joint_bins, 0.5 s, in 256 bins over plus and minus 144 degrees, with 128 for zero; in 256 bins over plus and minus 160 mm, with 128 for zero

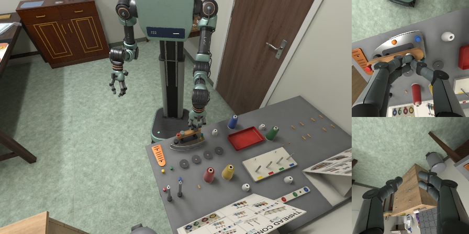R joints -15 8 138 0 -100 -64, 391 -277 188, 39 -11 -91, 36 93 5, 32, tips 0 -25 145, 12 24 147, -12 24 147. L joints 30 -1 78 -2 -108 -79, 570 230 145, 0 1 -100, -18 98 1, 0, tips 0 9 144, 12 -4 144, -12 -6 144. Torso joints 824. Base. Camera 1185 195 942, -65 -8 -76, -12 99 0

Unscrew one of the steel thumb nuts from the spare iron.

128 128 128 128 128 128 65 128 128 128 128 128 128 128 128 128 128 128 128 128 128 182 0 128 129 128 128 127 129 128 128 128 128 128 128 128
